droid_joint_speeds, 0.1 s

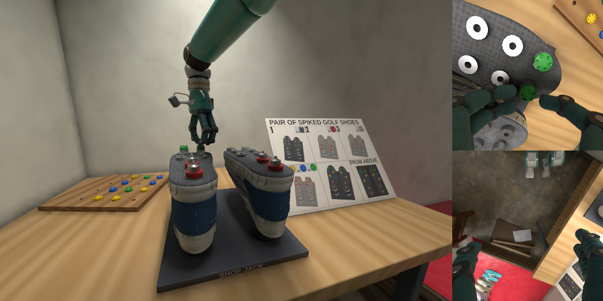R joints 106 60 -48 105 110 -114 -14, 412 -151 347, 0 0 -100, 1 100 0, 126, tips 0 -75 146, 12 74 147, -12 74 147. L joints 126 6 117 105 76 80 -1, 424 432 188, 0 0 -100, 17 99 0, 27, tips 0 23 130, 12 -22 131, -12 -21 131. Torso joints 456. Base. Head 46 11. Camera 171 67 256, 68 70 -19, 72 -70 0

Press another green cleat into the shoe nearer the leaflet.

[-0.03, -0.02, -0.02, -0.01, -0.02, 0.02, -0.01, 0.00, 0.000, 0.000, 0.000, 0.000, 0.000, 0.000, 0.000, 0.000, 0.000, 0.06, 0.19, -0.10, -0.14, -0.18, 0.08, 0.02, 0.78, 0.000, 0.000, 0.000, 0.000, 0.000, 0.000, 0.000, 0.000, 0.000, 0.007, 0.000, 0.000, 0.00, 0.00, 0.00]
